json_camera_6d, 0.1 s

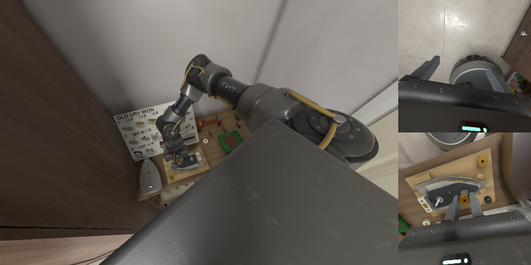R -113 155 771, 0 58 82, -96 23 -17, 24. L -277 960 596, 0 57 82, -32 -78 54, 110. Base. Head -40 55. Camera 1609, 0 -57 -82
{"right": {"position": [-0.113, 0.155, 0.771], "rotation": [0.280, 0.785, -0.553, -0.960, 0.226, -0.165], "gripper": 0.024}, "left": {"position": [-0.277, 0.960, 0.596], "rotation": [-0.948, 0.260, -0.183, -0.318, -0.778, 0.542], "gripper": 0.110}, "base": [0.000, 0.000, 0.000], "head": [-0.697, 0.959]}

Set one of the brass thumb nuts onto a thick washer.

{"right": {"position": [-0.113, 0.157, 0.773], "rotation": [0.281, 0.784, -0.554, -0.960, 0.228, -0.163], "gripper": 0.018}, "left": {"position": [-0.277, 0.960, 0.596], "rotation": [-0.948, 0.260, -0.183, -0.318, -0.777, 0.543], "gripper": 0.110}, "base": [0.000, 0.000, 0.000], "head": [-0.697, 0.959]}
